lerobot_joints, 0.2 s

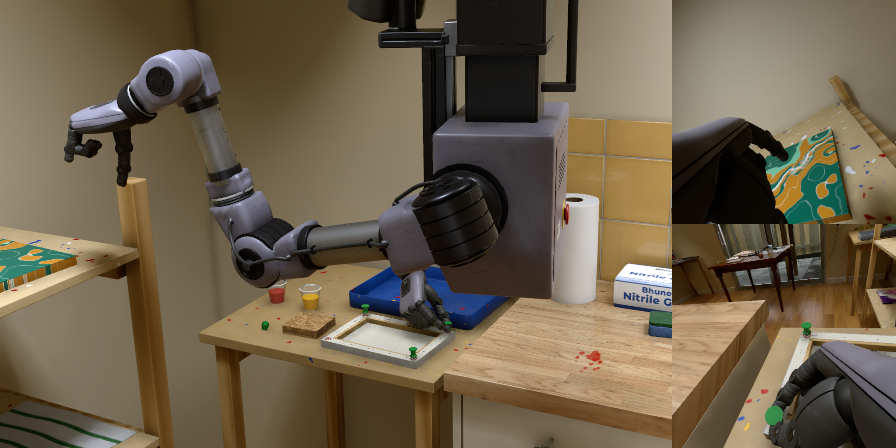R joints -20 63 101 102 -96 -53, 187 -440 31, -68 4 -73, 23 96 -16, 0, tips 14 37 124, 21 56 125, 5 45 63, -12 43 56, -28 40 51. L joints 68 -16 97 -15 -108 2, 632 168 521, 34 -6 -94, -94 -4 -34, 59, tips 15 4 124, 25 -97 125, 5 -43 74, -11 -40 66, -27 -38 60. Torso joints 591. Base. Camera -187 1418 837, 30 -91 -29, -95 -30 -4
{"right_j1.pos": -20.2, "right_j2.pos": 62.9, "right_j3.pos": 100.7, "right_j4.pos": 102.3, "right_j5.pos": -96.4, "right_j6.pos": -52.5, "right_grip.pos": 0, "right_thumb_x.pos": 13.9, "right_thumb_y.pos": 36.6, "right_thumb_z.pos": 123.7, "right_index_x.pos": 21.2, "right_index_y.pos": 55.6, "right_index_z.pos": 124.9, "right_middle_x.pos": 5.0, "right_middle_y.pos": 45.2, "right_middle_z.pos": 62.9, "right_ring_x.pos": -11.8, "right_ring_y.pos": 43.0, "right_ring_z.pos": 56.0, "right_little_x.pos": -27.7, "right_little_y.pos": 39.8, "right_little_z.pos": 50.9, "left_j1.pos": 68.2, "left_j2.pos": -16.2, "left_j3.pos": 96.9, "left_j4.pos": -15.1, "left_j5.pos": -108.0, "left_j6.pos": 2.4, "left_grip.pos": 61, "left_thumb_x.pos": 15.2, "left_thumb_y.pos": 4.0, "left_thumb_z.pos": 124.3, "left_index_x.pos": 25.1, "left_index_y.pos": -96.6, "left_index_z.pos": 125.3, "left_middle_x.pos": 5.0, "left_middle_y.pos": -43.4, "left_middle_z.pos": 74.3, "left_ring_x.pos": -11.3, "left_ring_y.pos": -39.8, "left_ring_z.pos": 66.4, "left_little_x.pos": -27.1, "left_little_y.pos": -37.7, "left_little_z.pos": 59.5, "t1.pos": 591.4, "forward.pos": 0.0, "left.pos": 0.0, "turn_left.pos": 0.0}

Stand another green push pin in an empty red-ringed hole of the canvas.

{"right_j1.pos": -20.4, "right_j2.pos": 63.4, "right_j3.pos": 100.7, "right_j4.pos": 102.8, "right_j5.pos": -96.1, "right_j6.pos": -52.7, "right_grip.pos": 0, "right_thumb_x.pos": 16.9, "right_thumb_y.pos": 52.6, "right_thumb_z.pos": 117.7, "right_index_x.pos": 20.2, "right_index_y.pos": 41.6, "right_index_z.pos": 118.9, "right_middle_x.pos": 5.0, "right_middle_y.pos": 45.4, "right_middle_z.pos": 62.6, "right_ring_x.pos": -11.7, "right_ring_y.pos": 43.1, "right_ring_z.pos": 56.0, "right_little_x.pos": -27.7, "right_little_y.pos": 39.9, "right_little_z.pos": 50.6, "left_j1.pos": 68.3, "left_j2.pos": -16.2, "left_j3.pos": 96.9, "left_j4.pos": -15.1, "left_j5.pos": -108.0, "left_j6.pos": 2.4, "left_grip.pos": 62, "left_thumb_x.pos": 15.1, "left_thumb_y.pos": 4.0, "left_thumb_z.pos": 124.2, "left_index_x.pos": 24.9, "left_index_y.pos": -96.7, "left_index_z.pos": 125.3, "left_middle_x.pos": 5.0, "left_middle_y.pos": -43.4, "left_middle_z.pos": 74.2, "left_ring_x.pos": -11.2, "left_ring_y.pos": -39.8, "left_ring_z.pos": 66.3, "left_little_x.pos": -26.7, "left_little_y.pos": -37.6, "left_little_z.pos": 60.0, "t1.pos": 591.1, "forward.pos": 0.0, "left.pos": 0.0, "turn_left.pos": 0.0}
